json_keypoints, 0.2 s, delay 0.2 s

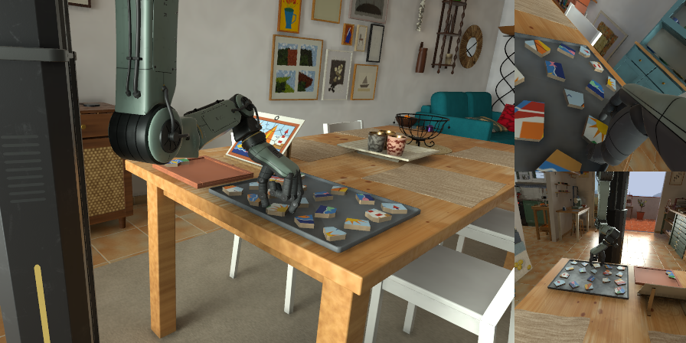R 380 138 26, 0 -1 -100, 71 -71 0, 34, tips 19 19 148, 20 93 150, 8 53 89, -13 48 79. Base. Camera -23 -691 371, 36 89 -27, 93 -36 5
{"arm": {"points": [379.8, 138.2, 145.8, 360.8, 156.7, 25.7, 399.2, 118.5, 25.9], "thumb": [19.3, 19.5, 148.4], "index": [19.5, 92.7, 149.7], "middle": [8.3, 52.7, 89.2], "ring": [-13.5, 48.5, 79.3]}, "base": [0.0, 0.0, 0.000]}

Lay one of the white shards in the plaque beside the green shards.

{"arm": {"points": [379.8, 138.2, 145.3, 363.5, 154.3, 25.2, 396.7, 121.1, 25.4], "thumb": [19.2, 25.9, 148.4], "index": [19.5, 86.3, 149.7], "middle": [8.3, 52.8, 88.8], "ring": [-13.5, 48.5, 80.3]}, "base": [0.0, 0.1, 0.000]}
